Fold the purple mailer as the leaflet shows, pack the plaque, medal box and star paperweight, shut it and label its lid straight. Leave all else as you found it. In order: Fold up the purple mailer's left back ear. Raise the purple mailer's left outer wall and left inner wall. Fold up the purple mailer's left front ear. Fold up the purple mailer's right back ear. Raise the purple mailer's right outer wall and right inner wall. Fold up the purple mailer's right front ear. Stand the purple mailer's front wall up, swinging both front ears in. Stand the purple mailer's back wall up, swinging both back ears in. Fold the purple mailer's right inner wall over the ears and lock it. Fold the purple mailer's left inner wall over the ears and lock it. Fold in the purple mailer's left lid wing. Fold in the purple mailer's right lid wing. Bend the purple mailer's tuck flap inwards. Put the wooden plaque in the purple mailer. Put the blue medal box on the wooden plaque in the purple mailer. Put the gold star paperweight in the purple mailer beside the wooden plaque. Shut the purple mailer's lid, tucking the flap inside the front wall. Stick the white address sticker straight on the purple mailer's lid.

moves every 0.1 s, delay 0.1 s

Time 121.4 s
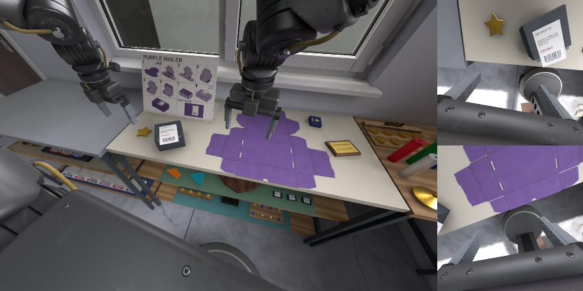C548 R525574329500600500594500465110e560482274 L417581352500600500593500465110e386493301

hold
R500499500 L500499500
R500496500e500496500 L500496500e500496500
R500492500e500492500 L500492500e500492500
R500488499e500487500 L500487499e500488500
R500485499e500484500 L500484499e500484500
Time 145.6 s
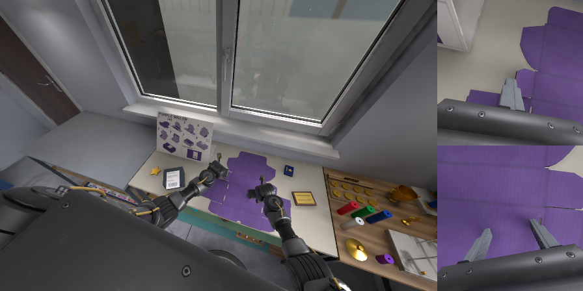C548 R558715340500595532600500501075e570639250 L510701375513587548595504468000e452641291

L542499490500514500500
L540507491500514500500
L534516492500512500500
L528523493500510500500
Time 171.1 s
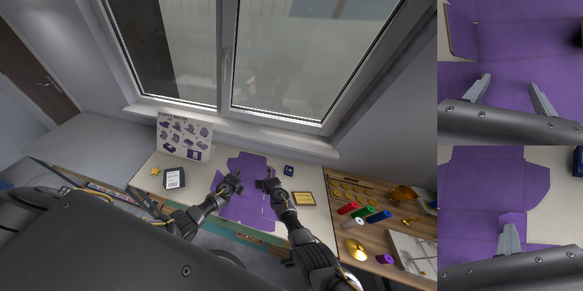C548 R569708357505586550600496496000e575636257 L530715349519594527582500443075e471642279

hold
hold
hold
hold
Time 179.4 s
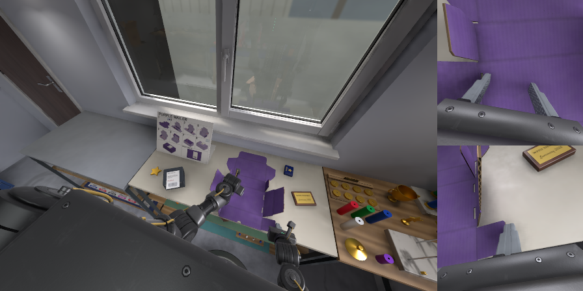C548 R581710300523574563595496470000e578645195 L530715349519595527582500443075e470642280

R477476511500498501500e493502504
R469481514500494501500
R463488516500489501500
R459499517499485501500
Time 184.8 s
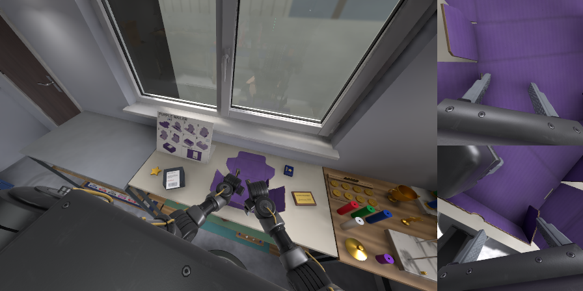C548 R553701318513599501582488555106e569642244 L531714349519594527582500443074e471642279

R505521516500490511500
R506530518499488514500e484496510
R505534512498490513500e490495512
R503537505497493510500e496496512
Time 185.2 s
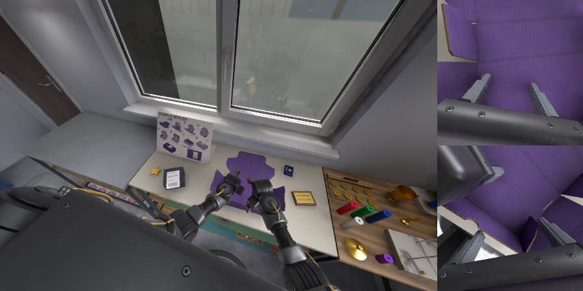C548 R555706325502600504576495565106e566641248 L531715350519594528582500443074e472642280

R501521507e500496510
R500514503
R500511501
R500512500499501501500
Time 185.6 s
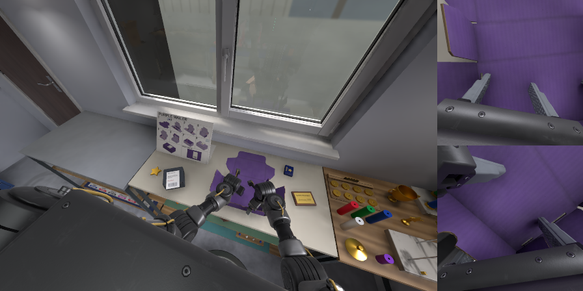C548 R555714324496600502573502568106e565640250 L531715350519594527582500443074e471642280

R500512499
R500515497
R500517496
hold
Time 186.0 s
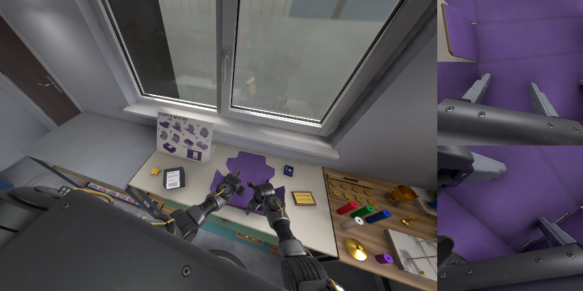C548 R555716325497600504573500568106e566640250 L531715350519594528582500443074e471642280

hold
hold
L498501500499508505521
L499485502500515509500
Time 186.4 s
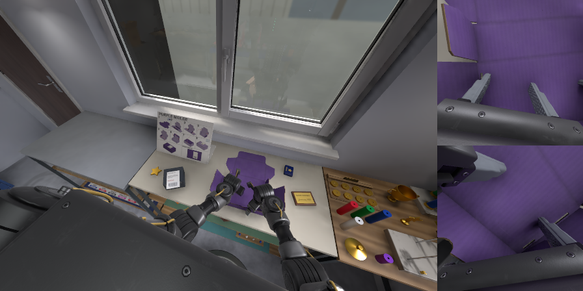C548 R555716325498600505573498568106e566640249 L531715350518594527581501442075e471642280

L502471509502524512500
L506464518503529512500
L506476524502532514500
L506489529500533514500
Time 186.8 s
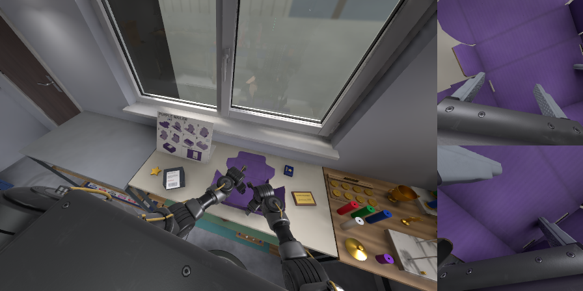C548 R555716324498600505573498568106e566640248 L532703354512596525554515417095e469639289

L506501531499533514500
L504506532498534513500
L496512531499532512500
L486516529499528511500
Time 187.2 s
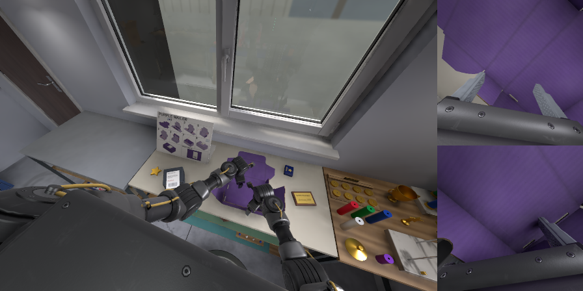C548 R554716324498600505573498568106e566640248 L532704365504598520510520402095e475630304

L478520521499517507500
L477518512
L484513505
L493506502500500500500
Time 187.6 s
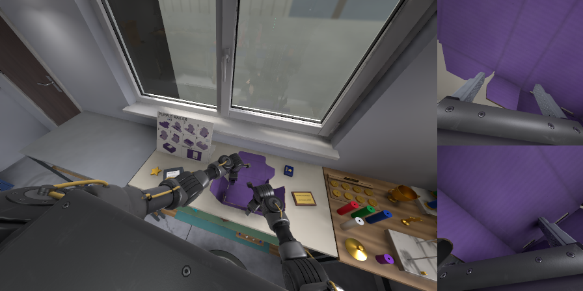C548 R555716324498600505573498568106e566640248 L524710370501598519494519402095e473627310

L500503502
hold
hold
L500501500500500500484
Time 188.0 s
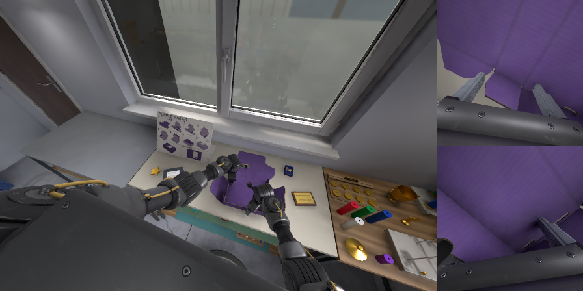C548 R554716324498600505573498568106e566640248 L524711370501598519494519402095e473628310

L499500498
L498498497499501501500
L497497495497502502500
L496495493496502502500
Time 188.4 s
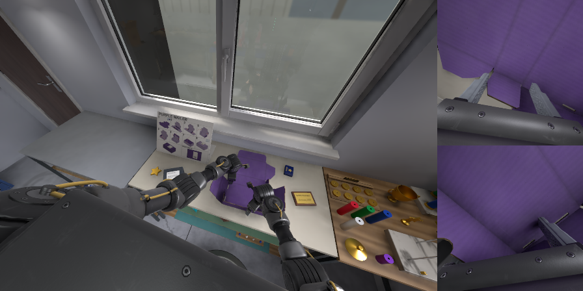C548 R554716324498600505573498568106e566640248 L523709369501598519492519402080e471629308

L496493492495503502500
L495491490494504503500
R500515496496500504500 L495489489494504504500
L495489486494505504500
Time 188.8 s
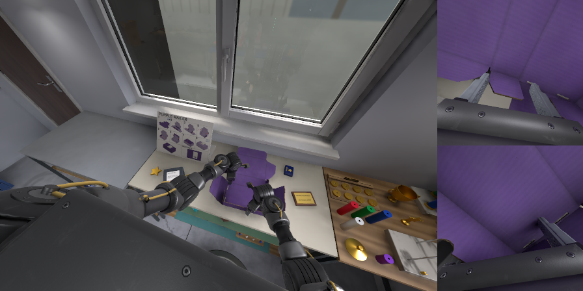C548 R554716324498600505573498568105e566640248 L521704366499599513487513402080e470630307

L495489485494505504500
L494490482493506504500
L492492479493506505500
L491495477493507505500
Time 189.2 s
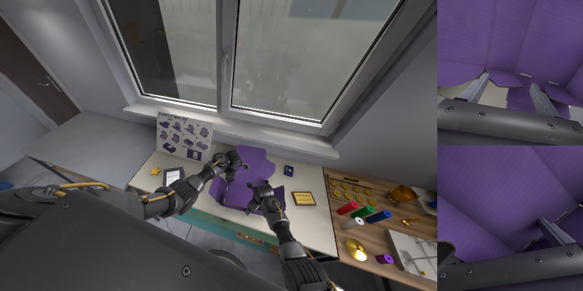C548 R554716324498600505573498568105e566640248 L519699360495600507480506402080e470633303

L491498477494507505500
L492502479494506503500
L492505482495506502500
L494509483497504501500
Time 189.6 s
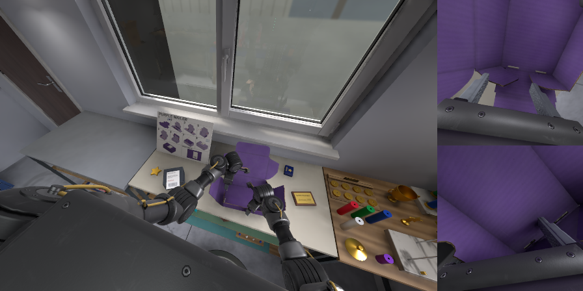C548 R554716324498600505573498568105e566640248 L517697353492600504471502404080e469636297

L495511485
L497511489498500501500
hold
hold
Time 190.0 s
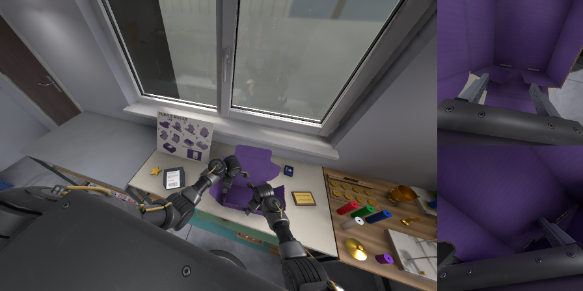C548 R554716325498600505573498568105e566640249 L516697349492600506470503405080e467638294

hold
L499506495496497501510
L498504489495495501500
L498505487496495501500
L499506489497497501487
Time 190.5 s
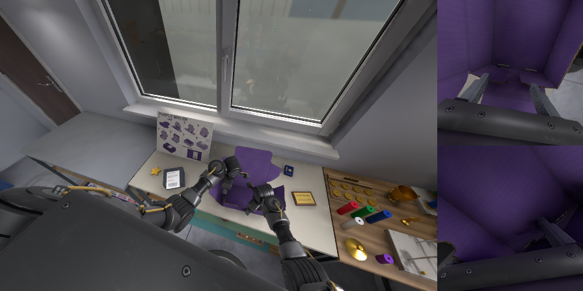C548 R554716324498600505573498568105e566640248 L515697346492600503474501403088e467639290

L500510492499499501500
L500513495500500500465
L500514497
L501513499500500500500
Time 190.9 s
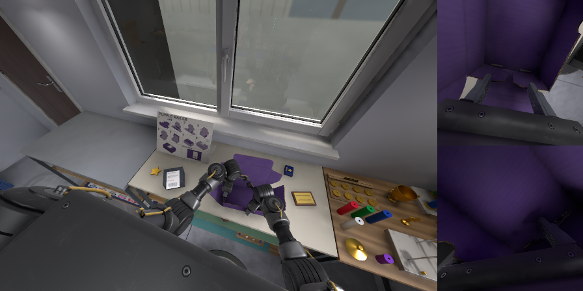C548 R554716324498600505573498568105e566640248 L515699343492600504475502403056e466640289

L500512501
hold
hold
R500506496497500503500
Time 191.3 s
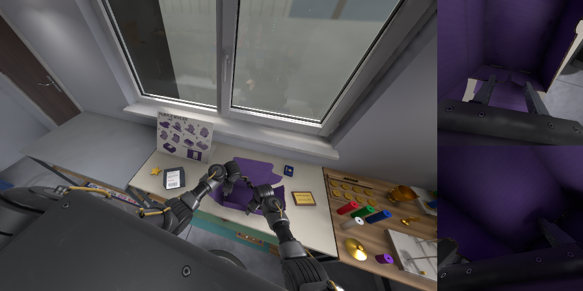C548 R554716325498600505573498568105e566640249 L515700343492600505475502403054e466640290

R500496495499500503500
R500480494501500502500
R500462497505500501500 L499511500
R499450497507500500500
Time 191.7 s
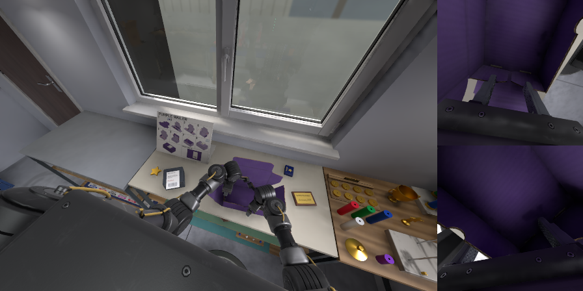C548 R554708322497600508573497568106e565642242 L515699342492600505475503403054e465640289

R499446497508502499482
R502446498512509498500
R506450498516518498500
R511459498520527501500
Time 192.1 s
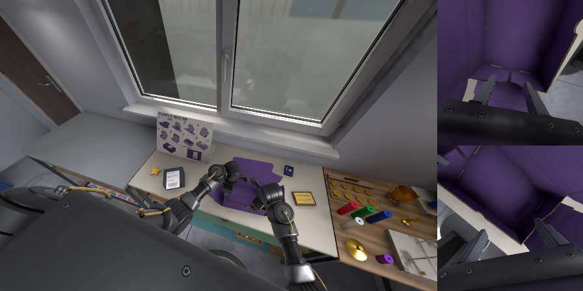C548 R555690321500598521577487562088e566645235 L515699342492600505475503403054e465640289

R515469499523533504500
R519479500523535507500
R522484500522535510500
R525487501521535514500
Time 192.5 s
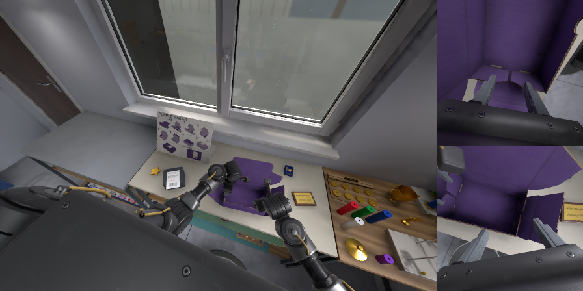C548 R561677320511586549597481512088e597641229 L515700343491600505475503403054e465640289

R529488502520535516500
R533489502518535519500
R535490503516534522500
R536492503515534526500
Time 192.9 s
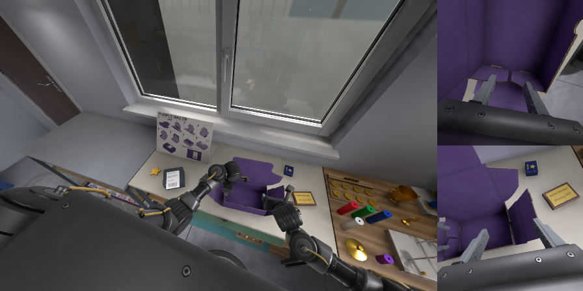C548 R573672320518576563593508465088e616632232 L515699342491600505475502403054e465640289

R539494505514533527500
R542497507513532528500e479517452
R543499508511530528500
R542505508510528528500
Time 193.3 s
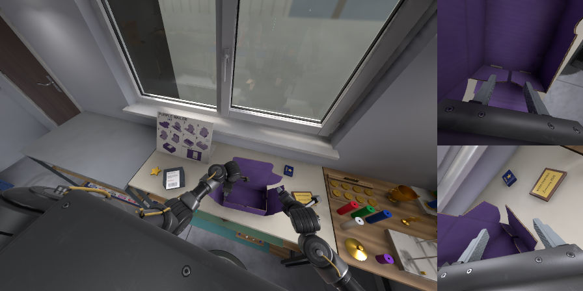C548 R589670322519571568561546435088e608638215 L515699343492600505475503403054e465640289

R540512507508526528500
R531519505506519522500
R521524504503512515500
R509535505501506507500
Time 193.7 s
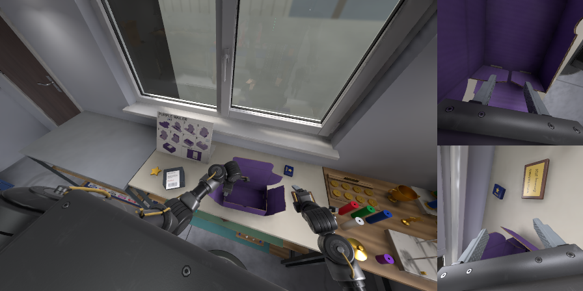C548 R601676324515571569525565428088e599642209 L515699342492600505475503403054e465640289

R502546507e492503504
R496551506e492503506
R496547506500500500500
R497531504
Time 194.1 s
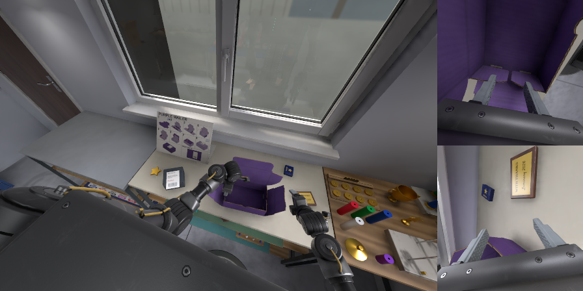C548 R601693325515571569522565428088e596643211 L515699342492600505475503403054e465640289

R499515503
hold
hold
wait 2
R483501506
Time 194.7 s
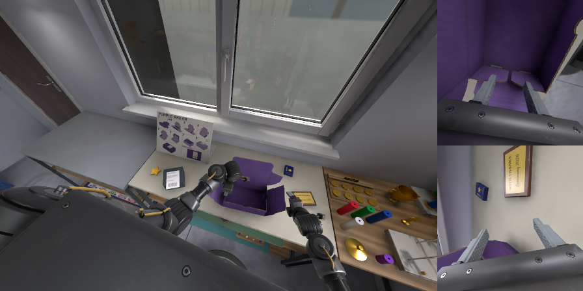C548 R600697326515571569522566428088e595643212 L515699342492600505475503403054e465640289

R466502511500500501500
R453501514499499499500
R451501513498496496496e478505515
R452498513496493493500e484502518
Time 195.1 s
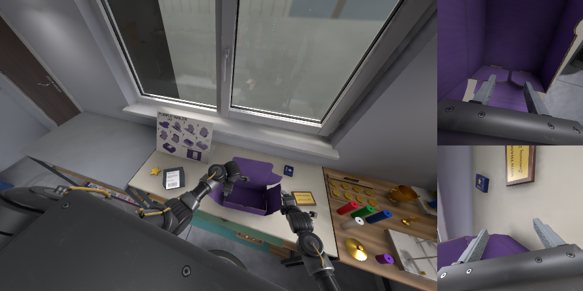C548 R588697329515571569523565428088e586645216 L515699343492600505475503403054e465640289

R455498512495489490488
R462500512493485487500
R469505511491480484487
R479510510489474480500
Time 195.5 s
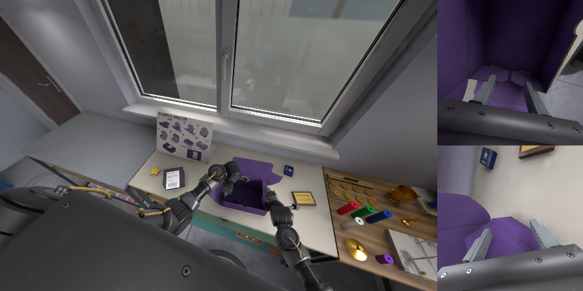C548 R573696332515573567539558428076e583646222 L515699342492600505475503403054e465640289

R489513509488471478494
R495517507489474481500
R497520506490480486491
R500521504491484490500
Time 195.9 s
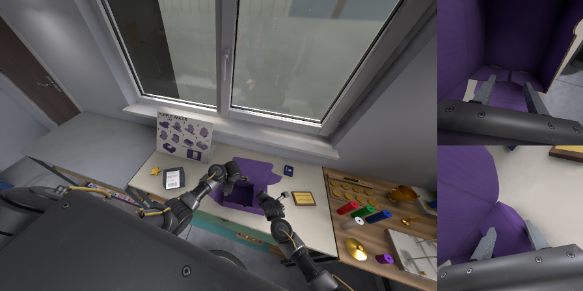C548 R567700335514578561576531443052e588643233 L515699343491600505475502403054e465640289

R499521504491484491491
R500521505488476487500
R498520505485469483493e512490526
R501519504488475487500
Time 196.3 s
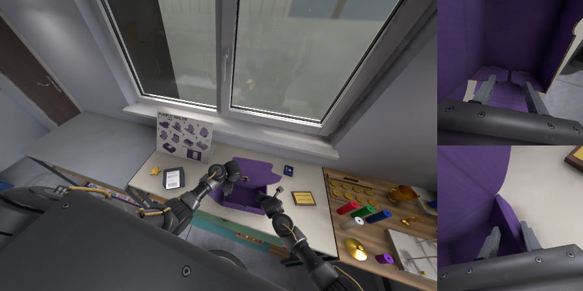C548 R568706336512584554593510464036e592640240 L515699343491600504475502403054e465640290

R501516503
R501513501498497499500
R502506501500500500476
R505503500
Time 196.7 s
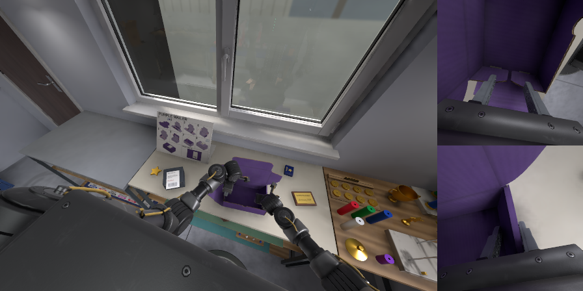C548 R569711336511586549598500479029e593639242 L516699342492600504475502403054e466640289

R503502501
R501501501500500500497
R502500501
R502499501
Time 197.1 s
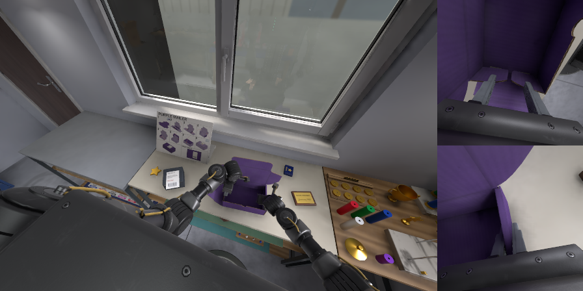C548 R570711336511586549598500479009e594639241 L515699342491600504475502403054e465640289

hold
hold
hold
R501500501500500501504
hold
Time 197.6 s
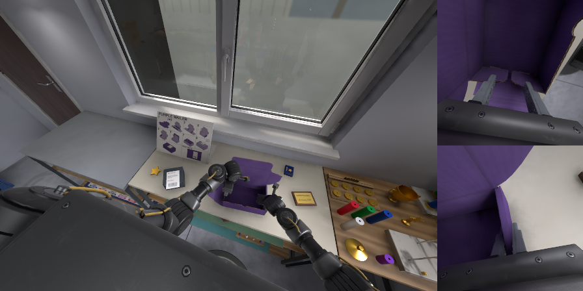C548 R571710335511586549598500479009e594639241 L516699342492600504475502403054e466640289

hold
R500501501500500500496 L500501502
hold
hold
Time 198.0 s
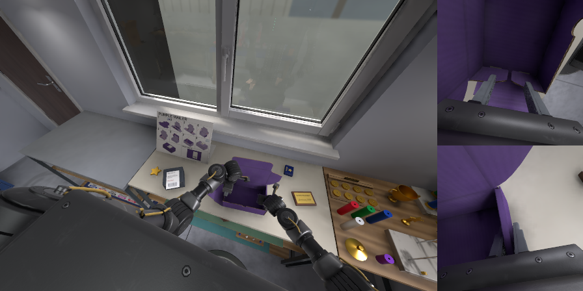C548 R571710335510586549598500479013e594639240 L515699342491600504475501403055e466640288

L500503500
hold
hold
L499507498
R501499500499500500500 L498513497
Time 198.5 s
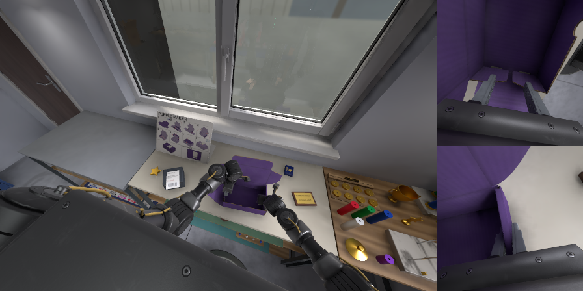C548 R571710335510586549598500479009e594639240 L516699342492600504475502403055e466640288

L497515496
R501499500
hold
hold
R501504500
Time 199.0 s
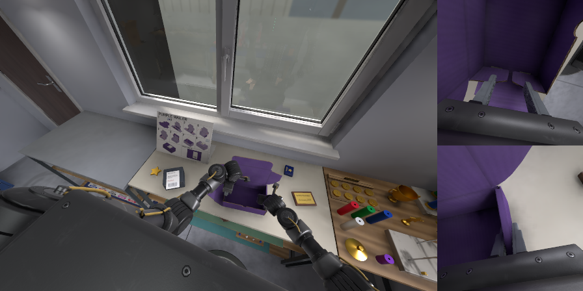C548 R571710335511587549598500479009e594639241 L516699342492600505475503403053e465640289

R501508500
R501510500
R501512500500501500503
R501511500499501500497
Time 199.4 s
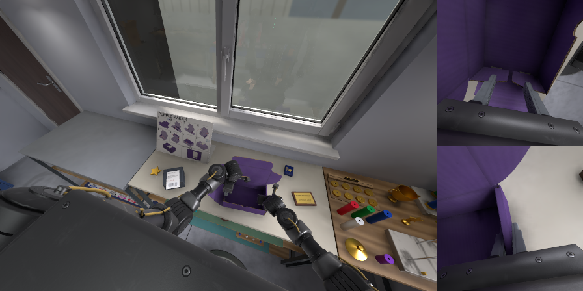C548 R571712335510586549598500479009e593639241 L516699343492600505475503403053e466640289

R501510500499500500496
R501509500
R501510500
R501513500
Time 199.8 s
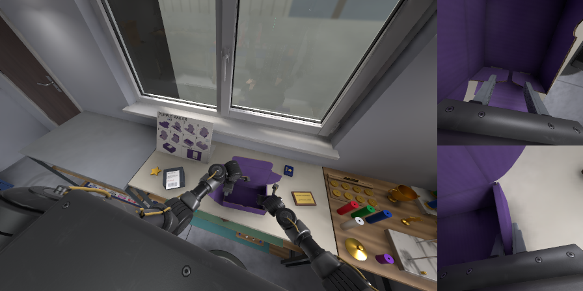C548 R571713336510587549598500479009e593639242 L516699343492600505475503403053e466640290

R501515500
hold
R501515500
hold
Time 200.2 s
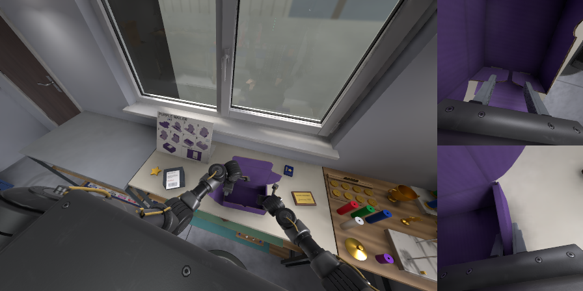C548 R571713336511587549598500479010e593639242 L516699343492600505475503403053e466640290

hold
L497502498507497494537
L497489499515493488500
L496475501522486481500
